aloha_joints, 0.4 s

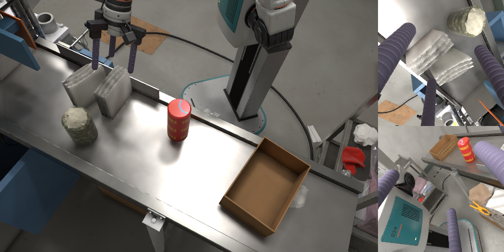R joints 146 61 58 113 25 -65 113, 450 -59 1308, -14 96 -24, 95 20 25, 116. L joints 169 -13 -7 98 15 -63 -51, 627 280 1175, 30 28 -91, 86 33 38, 94. Torso joints 678. Camera 635 855 1803, -21 -44 -87, -95 32 7
[2.946, -0.225, -0.119, 1.710, 0.254, -1.091, -0.898, 0.81, 2.555, 1.065, 1.013, 1.973, 0.442, -1.142, 1.970, 1.00, 0.678]

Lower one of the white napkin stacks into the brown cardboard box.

[2.872, -0.199, 0.048, 1.649, 0.052, -0.981, -0.938, 0.81, 2.554, 1.065, 1.013, 1.973, 0.442, -1.141, 1.969, 1.00, 0.679]
